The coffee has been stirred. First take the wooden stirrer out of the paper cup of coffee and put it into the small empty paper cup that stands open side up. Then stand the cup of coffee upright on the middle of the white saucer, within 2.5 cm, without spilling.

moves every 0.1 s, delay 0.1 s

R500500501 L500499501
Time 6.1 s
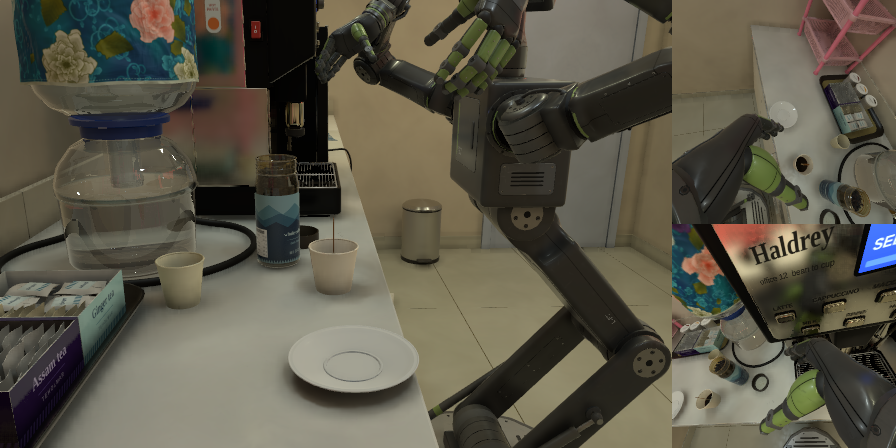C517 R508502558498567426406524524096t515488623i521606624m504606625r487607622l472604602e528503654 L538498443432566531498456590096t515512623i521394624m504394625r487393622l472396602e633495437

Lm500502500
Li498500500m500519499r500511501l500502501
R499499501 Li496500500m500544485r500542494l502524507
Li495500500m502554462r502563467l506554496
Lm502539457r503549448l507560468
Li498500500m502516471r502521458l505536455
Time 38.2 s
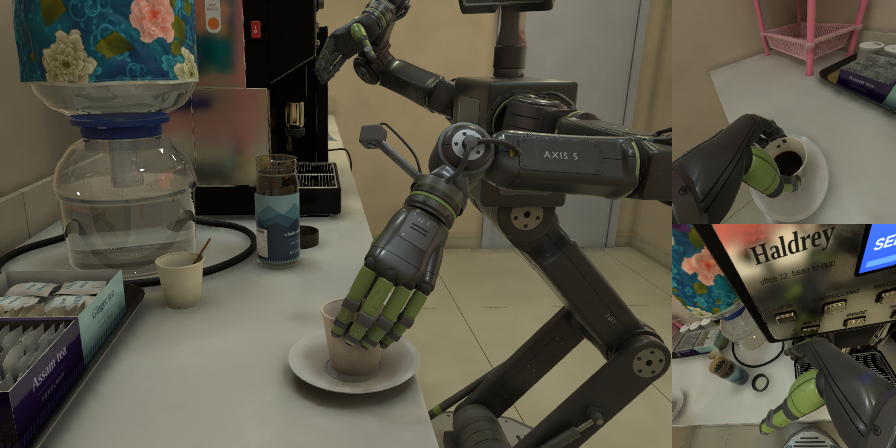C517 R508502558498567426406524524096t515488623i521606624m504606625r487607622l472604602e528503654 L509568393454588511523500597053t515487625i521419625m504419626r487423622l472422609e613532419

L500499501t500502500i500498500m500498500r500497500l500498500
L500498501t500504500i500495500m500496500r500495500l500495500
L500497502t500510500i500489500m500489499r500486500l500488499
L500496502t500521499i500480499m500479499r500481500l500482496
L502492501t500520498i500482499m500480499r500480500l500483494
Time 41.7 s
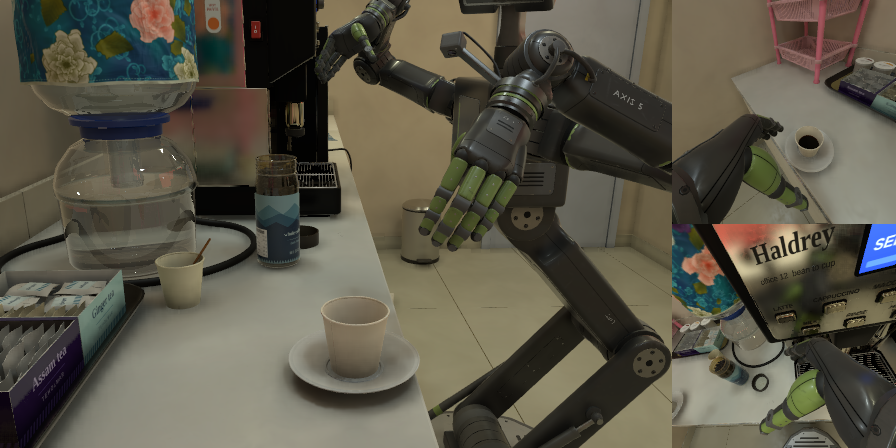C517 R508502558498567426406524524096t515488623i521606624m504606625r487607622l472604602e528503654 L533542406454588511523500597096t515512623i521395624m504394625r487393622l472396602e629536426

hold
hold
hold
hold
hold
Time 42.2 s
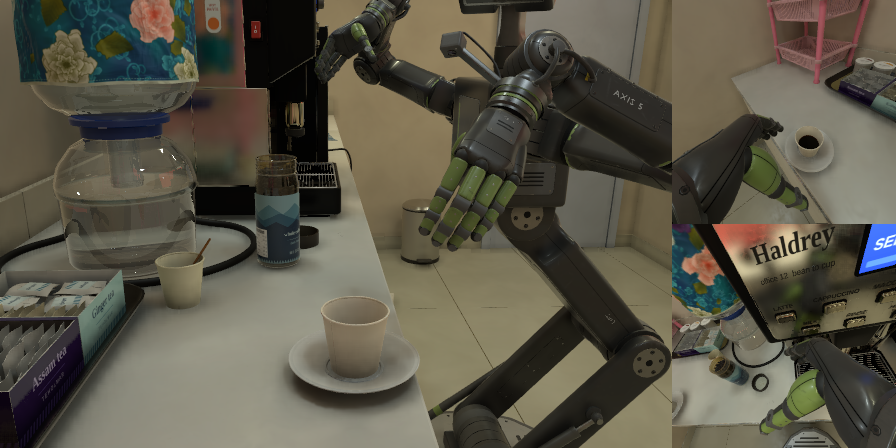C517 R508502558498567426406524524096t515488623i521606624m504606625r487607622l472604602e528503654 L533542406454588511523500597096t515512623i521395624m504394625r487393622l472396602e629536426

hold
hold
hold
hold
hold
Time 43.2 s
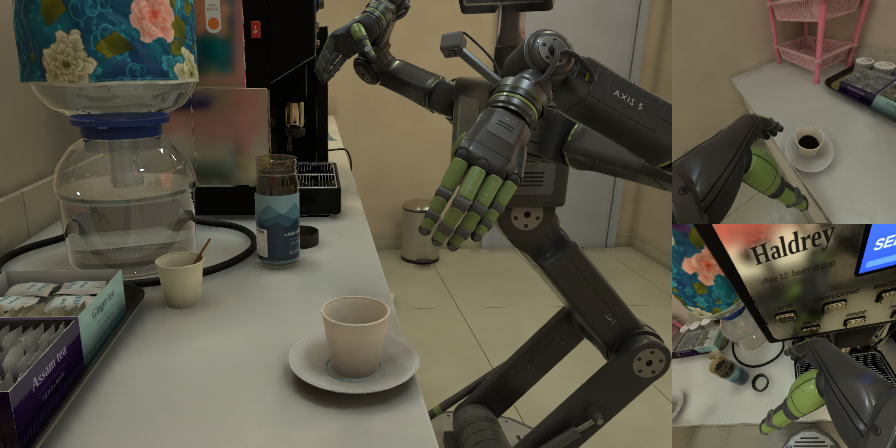C517 R508502558498567426406524524096t515488623i521606624m504606625r487607622l472604602e528503654 L533542406454588511523500597096t515512623i521395624m504394625r487393622l472396602e629536426

hold
hold
hold
hold
hold
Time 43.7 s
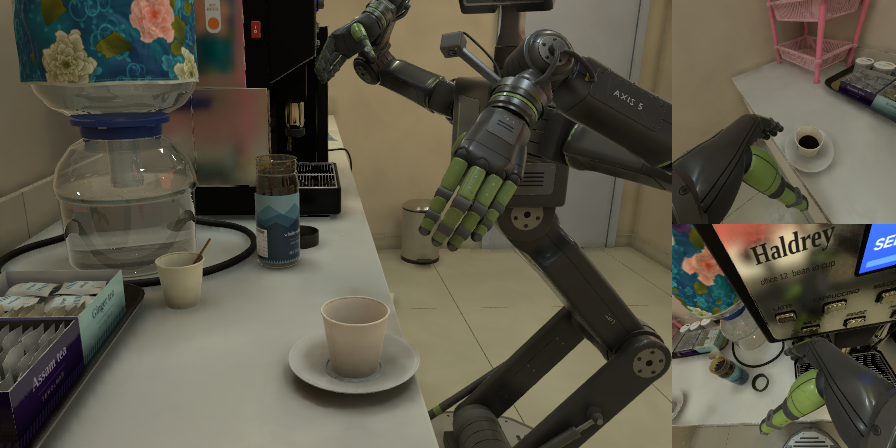C517 R508502558498567426406524524096t515488623i521606624m504606625r487607622l472604602e528503654 L533542406454588511523500597096t515512623i521395624m504394625r487393622l472396602e629536426

done
